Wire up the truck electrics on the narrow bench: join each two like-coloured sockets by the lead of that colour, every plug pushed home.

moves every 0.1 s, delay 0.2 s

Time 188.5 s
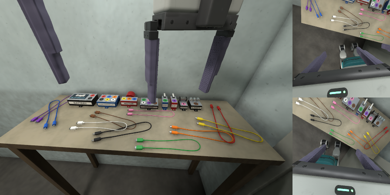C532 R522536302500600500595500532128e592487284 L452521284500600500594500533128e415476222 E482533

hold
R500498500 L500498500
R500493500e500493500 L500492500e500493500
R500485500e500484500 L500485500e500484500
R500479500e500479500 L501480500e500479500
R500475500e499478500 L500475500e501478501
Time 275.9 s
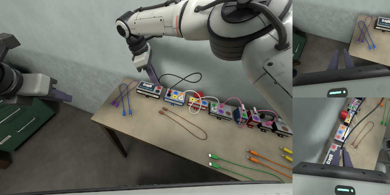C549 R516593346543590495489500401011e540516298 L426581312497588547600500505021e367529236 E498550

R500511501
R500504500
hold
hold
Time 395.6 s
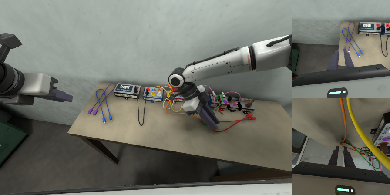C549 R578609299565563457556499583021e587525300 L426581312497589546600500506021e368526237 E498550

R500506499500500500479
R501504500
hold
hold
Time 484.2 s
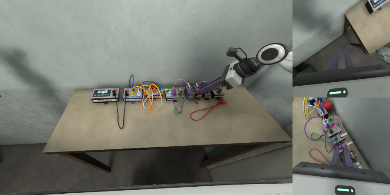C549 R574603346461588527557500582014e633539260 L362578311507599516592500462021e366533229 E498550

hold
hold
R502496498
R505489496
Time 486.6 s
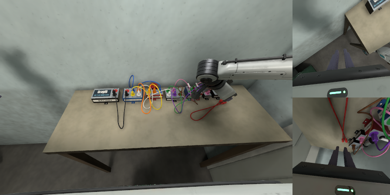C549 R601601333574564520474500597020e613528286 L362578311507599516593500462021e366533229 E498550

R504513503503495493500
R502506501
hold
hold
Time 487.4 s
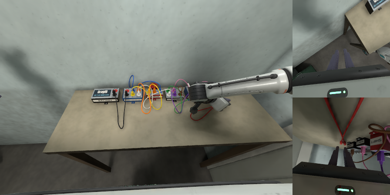C549 R604608335581550532463499593020e608534290 L362578311507599516592500462021e366533229 E498550

R503508494
R502506500
R504504501
R510502502
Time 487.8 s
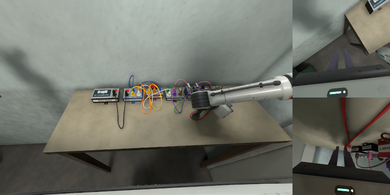C549 R606611330581550532463500593020e610536288 L362578311507599516592500462021e366533229 E498550

R517500504
R521501505
R520500505e510494491
R512496503
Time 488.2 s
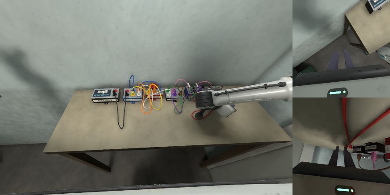C549 R611612331581550532463500593020e613536287 L362578311507598516592500462021e366533229 E498550

R503492504
R498490510
R498491515
R499495511
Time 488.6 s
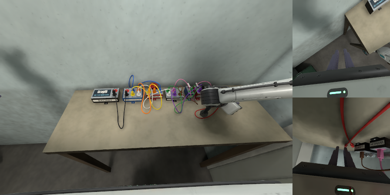C549 R615610333581550532463500593020e616533284 L362577311507598516592500462021e366533229 E498550

R499498504
hold
hold
R500506499
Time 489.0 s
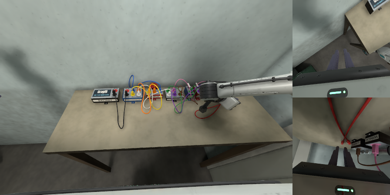C549 R614608337581550532464500593020e614532285 L362577311507598516592500462021e366533229 E498550

R500512498
R501513499499500500500
R502511500
R502508501
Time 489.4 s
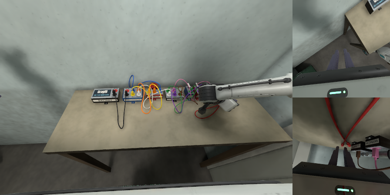C549 R614611337581550532463500593020e614534285 L362577311507599516592500462021e366533229 E498550

R501505500
hold
R500501500
R500500500500500500480
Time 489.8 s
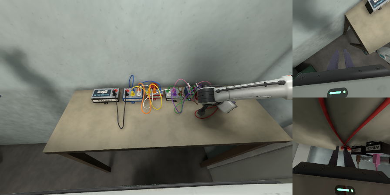C549 R615614337581550531464501593020e613536286 L362577311507599516592500462021e366533229 E498550

R500500500
hold
hold
hold
hold
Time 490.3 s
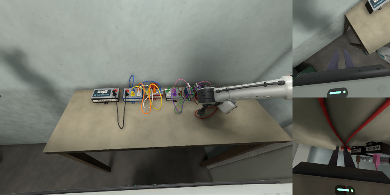C549 R615614337581550531464501593012e613536286 L362577311507599516592500462021e366533229 E498550

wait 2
R500492500
R500482500
R500469500
R500460500e507478491
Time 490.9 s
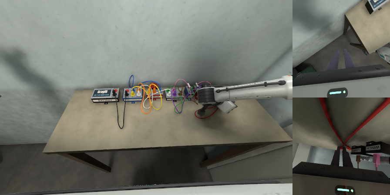C549 R615613337581550531463500593011e614535286 L362577311507599516592500462021e366533229 E498550

R500460500
R500467500
R501481500
hold
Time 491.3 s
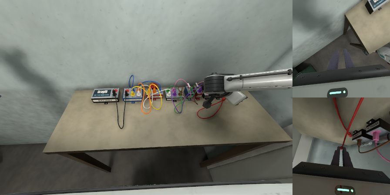C549 R615597337580551532463500593011e617527282 L362578311507598516592500462021e366533229 E498550

hold
hold
hold
hold
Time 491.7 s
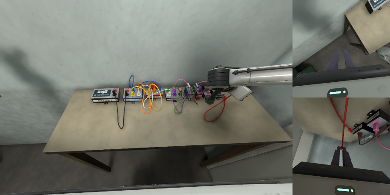C549 R615592337581550531464501593011e618525281 L362578311507599516592500462021e366533229 E498550

hold
hold
hold
R492494493499500504500
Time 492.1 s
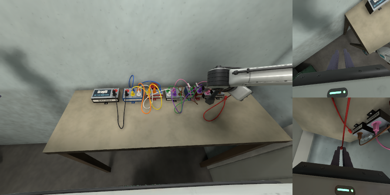C549 R615592337581550531464501593011e618525281 L362578311507599516592500462021e366533229 E498550

R483488484497500509500
R473480474495500514500
R465475467493501517500e509482484
R461472462492501519500e504474484
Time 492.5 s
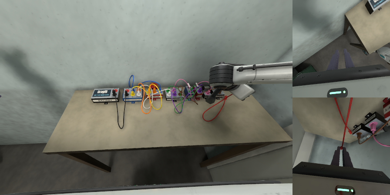C549 R611590334577556531463500593011e620524278 L362578311507599516592500462021e366533229 E498550

R459470460492501520500e503468481
R458470460492502520500e502470481
R455471462491502521500e499473483
R450473468491501520500e495477490
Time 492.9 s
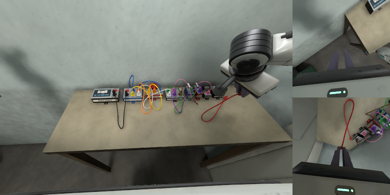C549 R595578318558578524463499593011e623513270 L362578311507599516592500462021e366533229 E498550

R444474474492501520500e490481499
R440476480492502520500e486483506
R437477484493503519500e483484510
R436478486493503518500e480486512
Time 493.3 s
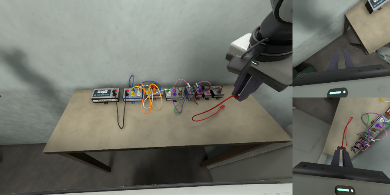C549 R573566303533594513465500594011e621503266 L362577311507599516592500462021e366533229 E498550

R436478486494502518500e480487511
R436478486494503517500e479488512
R436478487495503517500e478491515
R434481489495504516500e475492516
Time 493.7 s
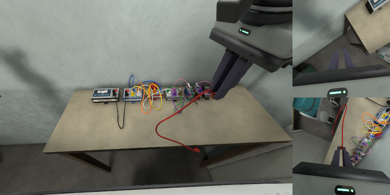C549 R546556296507600503468500595011e612496271 L362577311507599516593500462021e366533229 E498550

R434485491496504515500e472492516
R433492495496504513500e468493517
R432497499497505513500e465494517
R432500501497505512500e463496516
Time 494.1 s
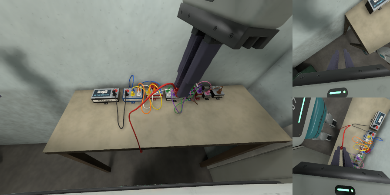C549 R518547291486599496473500596011e601492277 L362578311507599516592500462021e366533229 E498550

R432500501498506511500e460497515
R432501501499506510500e458497513
R432501502499506509500e455497509
R433502503499507508500e453498506
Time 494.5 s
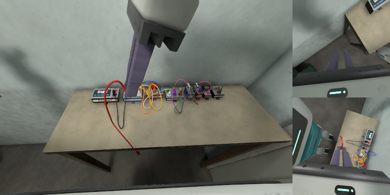C549 R489547290470595493479501598011e584489284 L362578311507599516593500462021e366533229 E498550

R438506505499507507500e456502505
R462522516500507506500e477509509
R489539527500507506500e501517513
R510547533500507506500e518520514
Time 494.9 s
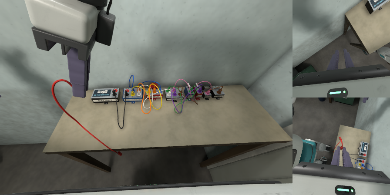C549 R461548290460591494488501599011e564488287 L362577311507599516593500462021e366533229 E498550

R522550534500508504500
R525549532500508502500
R524548532501508502500e519520509
R520544538501508501500e512520509
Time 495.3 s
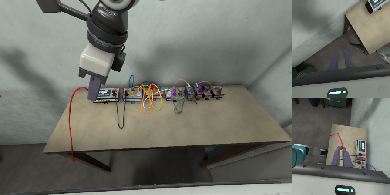C549 R463567303452588499499501600011e568497293 L362578311507599516592500462021e366533229 E498550

R513536545500508501500e503522510
R498521553500508501500e489522511
R484506557501508501500e475520511
R478501555501506500500e467520509
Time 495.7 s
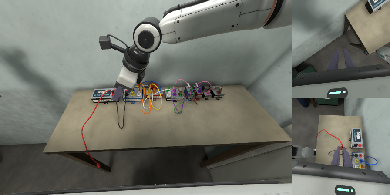C549 R471586320451587504511501599011e574507297 L362577311507598516592500462021e366533229 E498550

R479505548501505500500e466523508
R485516533e475523506
R492525517e484518504
R497524506
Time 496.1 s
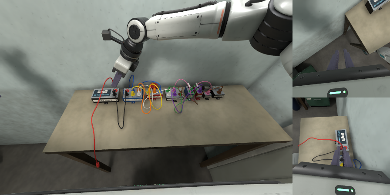C549 R463589343451587509520501598011e561517302 L362578311507599516593500462021e366533229 E498550

R499517502
R499509500
R499503500
hold
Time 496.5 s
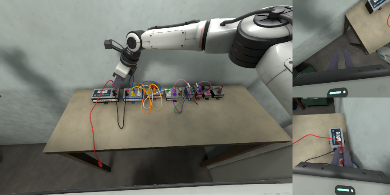C549 R461599348451586510521501598011e557524303 L362578311507599516592500462021e366533229 E498550

hold
hold
hold
R500503499501500500500
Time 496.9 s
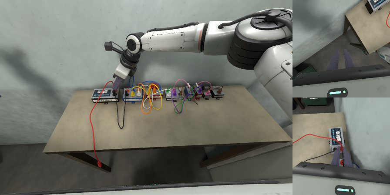C549 R461600348451586510521500598011e557524303 L362578311507599516592500462021e366533229 E498550

R500506499
R500507500
R500506501
R500507501
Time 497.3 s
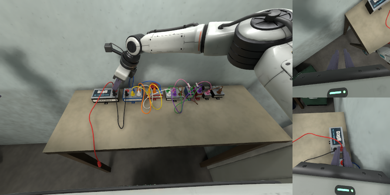C549 R461601348451586511521499598011e557525303 L362578311507598516592500462021e366533229 E498550

R500509500
R500513499
R500516499500500499500
R500513499
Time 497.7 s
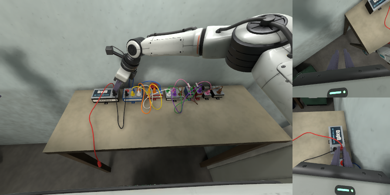C549 R461603348450586511521499598011e557526304 L362577311507598516592500462021e366533229 E498550

hold
R501506499
R500500499
R500499499
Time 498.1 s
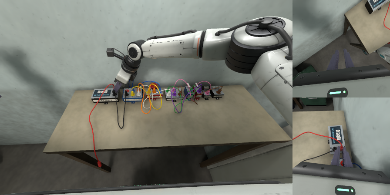C549 R461604349449585512521499598011e557527304 L362577311507598516592500462021e366533230 E498550

hold
hold
hold
R500499499500500500510
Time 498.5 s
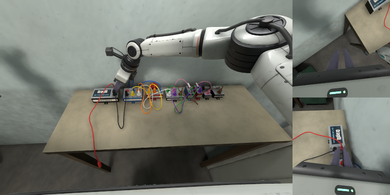C549 R461604348451586511521499598011e557527303 L362577311507599516592500462021e366533229 E498550

R500499499500500500506
hold
hold
R501498500
R505491499e504491499
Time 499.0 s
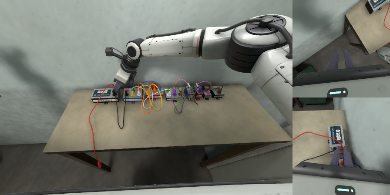C549 R461604348451586512521499598020e557527303 L362577311507599516592500462021e366533229 E498550

R509482498
R512469496500501500500
R515461493500504499500
R513469482499513497500e509457487
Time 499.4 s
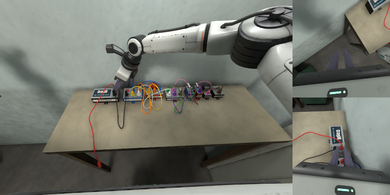C549 R463600347451586512521499598017e559523303 L362577311507599516592500462021e366533229 E498550

R510484473498521495500e497452483
R506495481499515496500e499479492
R502499494e505511505
R501502500499501500500e510526510
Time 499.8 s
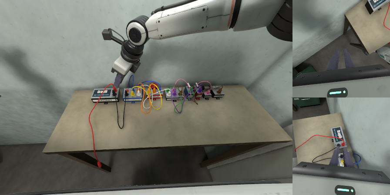C549 R469587340457588519538498592017e563506298 L362577311507598516592500462021e366533229 E498550

R500501501e510529510
R499500500e509530509
Re507531508
Re504533507
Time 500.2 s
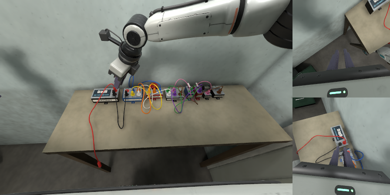C549 R469587338459589521543498590017e566514300 L362577311507599516592500462021e366533229 E498550

R501500498500502500511e503530505
R504500485499512498500e500508501
R507501471498522495500e491489499
R508502464497527494500e485482498
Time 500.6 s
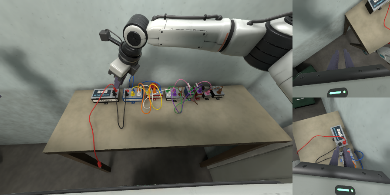C549 R469587338460589521544498590017e569527303 L362578311507599516592500462021e366533229 E498550

R508504463496528494500e481481497
R508506464495528495500
R507508464495528495500
R506509465495528496500
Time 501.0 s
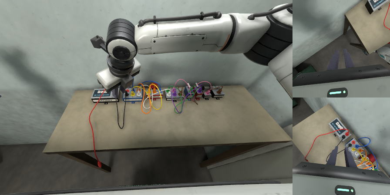C549 R473588324477593530573497568028e563521303 L362578311507599516592500462021e366533229 E498550

R505511465494528497500
R504514466493528497500
R504515467493528498500e477503497
R504516468493528499500e481504497
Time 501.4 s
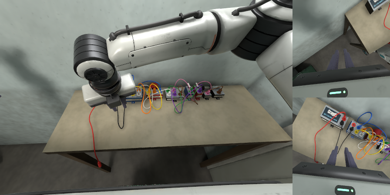C549 R476592309495596529595495532028e553519301 L362577311507599516592500462021e366533229 E498550

R504516467493528499500e485511499
R503516467493528500500e489518501
R503516469493527501500
R503514472494524501500
